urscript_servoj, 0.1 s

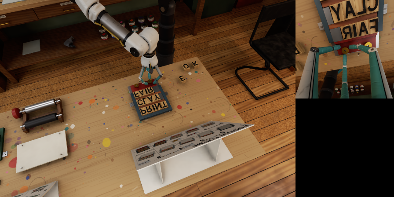R joints 84 118 -109 117 -99 66 -10, 197 -528 30, 2 0 -100, -98 -18 -2, 33, tips 0 -23 199, 20 11 199, -20 11 199. Torso joints 432. Base. Camera 559 -1060 839, -32 44 -84, 83 55 -3
servoj([1.4708, 2.0643, -1.9008, 2.0367, -1.7287, 1.1497, -0.1801])
rq_move(206)
set_thumb([0.000, -0.023, 0.199])
set_index([0.020, 0.011, 0.199])
set_middle([-0.020, 0.011, 0.199])
set_torso([0.432])
set_base([0.000, 0.000, 0.0000])

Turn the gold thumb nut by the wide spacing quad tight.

servoj([1.4252, 2.0616, -1.8723, 2.0389, -1.7153, 1.1282, -0.8640])
set_thumb([0.000, -0.023, 0.200])
set_index([0.020, 0.012, 0.199])
set_torso([0.430])
set_base([0.000, 0.000, 0.0001])
